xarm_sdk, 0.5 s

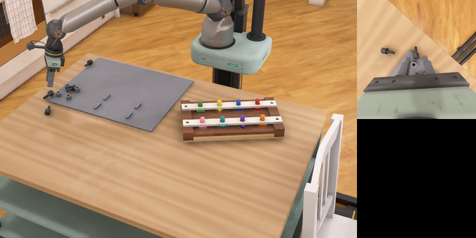R 639 -477 77, 19 -20 -96, -72 -70 0, 34. Camera 1871 694 1098, -72 -35 -60, -43 90 -1
arm.set_servo_cartesian([639.4, -477.1, 76.7, -179.9, -16.2, -46.0])
arm.set_gripper_position(261)

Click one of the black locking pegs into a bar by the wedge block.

arm.set_servo_cartesian([641.3, -476.2, 44.4, -180.3, -16.4, -45.9])
